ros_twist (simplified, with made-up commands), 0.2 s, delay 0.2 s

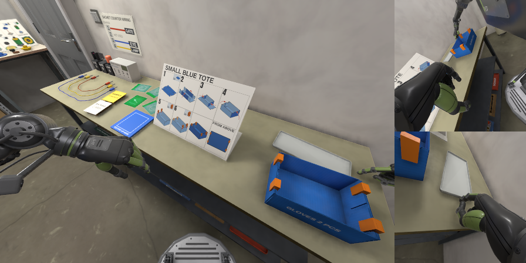R 316 -681 16, 0 14 -99, 85 52 8, 0, tips 33 78 94, 29 110 121, 5 41 64, -10 37 59, -22 38 54. L 286 170 169, 1 -25 -97, -8 96 -25, 34, tips 15 -13 124, 15 -81 125, 7 -44 74, -10 -40 66, -21 -39 60. Base. Head 0 46. Camera 101 -2 521, 70 0 -72, 0 -100 0

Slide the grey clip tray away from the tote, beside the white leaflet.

right_twist: {linear: {x: 0.083, y: 0.109, z: 0.001}, angular: {x: 0.02, y: 0.01, z: 0.04}}
right_gripper: {position: 0.000}
right_thumb: {thumb_x: 0.000, thumb_y: 0.000, thumb_z: 0.000}
right_index: {index_x: 0.000, index_y: 0.000, index_z: 0.000}
right_middle: {middle_x: 0.000, middle_y: 0.000, middle_z: 0.000}
right_ring: {ring_x: 0.000, ring_y: 0.000, ring_z: 0.000}
right_little: {little_x: 0.000, little_y: 0.000, little_z: 0.000}
left_twist: {linear: {x: 0.000, y: 0.000, z: 0.000}, angular: {x: 0.00, y: 0.00, z: 0.00}}
left_gripper: {position: 0.034}
left_thumb: {thumb_x: 0.000, thumb_y: 0.000, thumb_z: 0.000}
left_index: {index_x: 0.000, index_y: 0.000, index_z: 0.000}
left_middle: {middle_x: 0.000, middle_y: 0.000, middle_z: 0.000}
left_ring: {ring_x: 0.000, ring_y: 0.000, ring_z: 0.000}
left_little: {little_x: 0.000, little_y: 0.000, little_z: 0.000}
cmd_vel: {linear: {x: 0.000, y: 0.000}, angular: {z: 0.00}}
head: {pan: 0.00, tilt: 0.00}
